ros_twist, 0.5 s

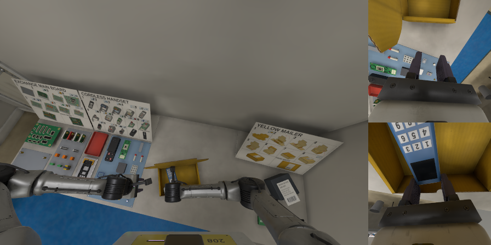R 151 48 81, 0 0 -100, 29 -96 0, 47. L 175 223 176, 0 -24 -97, -100 0 0, 35. Base. Head 0 69. Camera 216 0 921, 36 0 -93, 0 -100 0

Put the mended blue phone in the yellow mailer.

right_twist: {linear: {x: 0.001, y: 0.000, z: -0.114}, angular: {x: -0.01, y: -0.01, z: 0.02}}
right_gripper: {position: 0.062}
left_twist: {linear: {x: 0.000, y: 0.000, z: 0.000}, angular: {x: 0.00, y: 0.00, z: 0.00}}
left_gripper: {position: 0.035}
cmd_vel: {linear: {x: 0.000, y: 0.000}, angular: {z: 0.000}}
head: {pan: 0.00, tilt: 0.00}
